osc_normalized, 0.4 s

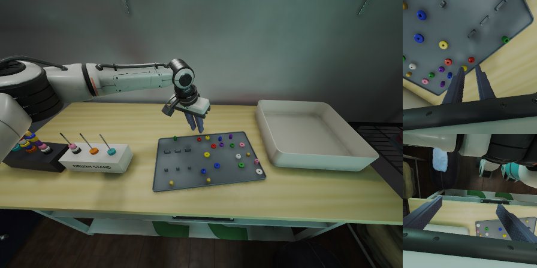R 201 -280 355, 0 0 -100, 0 100 0, 128. L 600 73 101, 24 -13 -96, 40 92 -2, 25. Base. Camera 152 9 506, 71 8 -70, 11 -99 0

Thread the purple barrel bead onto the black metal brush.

[0.000, 0.000, 0.000, 0.000, 0.000, 0.000, -1.00, 0.177, -0.539, -0.172, -0.026, -0.092, -0.150, 0.61, 0.000, 0.000, 0.000]
